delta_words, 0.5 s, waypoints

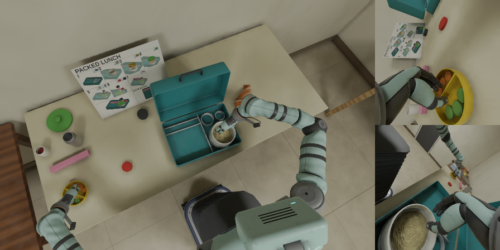R 219 905 280, 0 100 0, -90 0 -44, 24, tips 13 21 105, 17 57 106, 3 58 105. L -489 1010 -8, -35 93 13, -36 0 -93, 21, tips 13 -22 104, 18 -56 105, 4 -56 105. Base. Camera 1823, 5 95 32, 100 -5 0

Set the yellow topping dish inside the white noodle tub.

R right 0 tipaway 0 open 1t500500500i500500500m500500500 L right 1 down 13 away 1 tipaway 0 close 1t500500500m500500500 B500500500
